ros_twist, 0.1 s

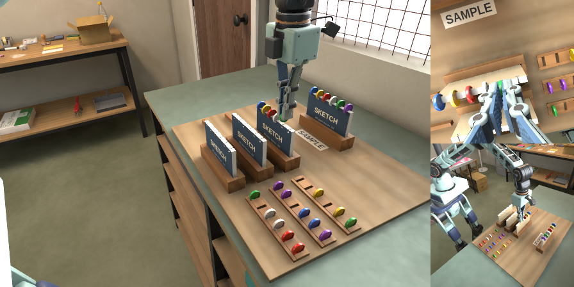R 650 3 154, 0 0 -100, -20 -98 0, 4. Base. Camera 212 -377 457, 45 70 -56, 81 -58 -7

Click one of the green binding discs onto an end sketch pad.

twist: {linear: {x: 0.000, y: 0.001, z: -0.030}, angular: {x: 0.00, y: 0.00, z: 0.00}}
gripper: {position: 0.000}
cmd_vel: {linear: {x: 0.000, y: 0.000}, angular: {z: 0.00}}
